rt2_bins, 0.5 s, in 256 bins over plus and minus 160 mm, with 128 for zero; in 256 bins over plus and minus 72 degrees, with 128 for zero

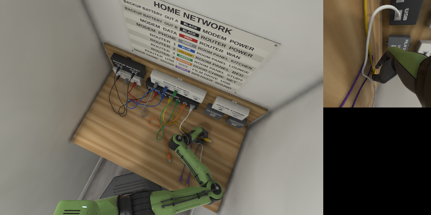R 318 -555 819, -45 -66 -60, 83 -56 0, 11, tips 15 29 124, 15 65 126, 6 43 74, -10 40 66. Base. Camera 157 -273 2063, 31 -6 -95, -21 -98 -1

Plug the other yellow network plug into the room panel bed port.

0 127 126 124 128 128 128 230 128 129 128 128 126 129 128 128 128 128 128 128 128 128 128
